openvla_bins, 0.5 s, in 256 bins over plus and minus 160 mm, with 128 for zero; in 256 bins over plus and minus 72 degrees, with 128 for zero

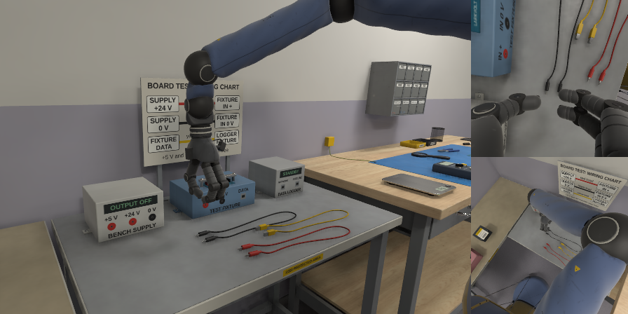R -88 119 903, 3 98 20, 66 13 -74, 27, tips 0 -25 159, 15 24 160, -15 24 160. Base. Camera 437, 3 -97 -23

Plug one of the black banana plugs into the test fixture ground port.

137 161 143 124 135 129 45 128 128 128 128 128 128 128 128 128 128 128 128
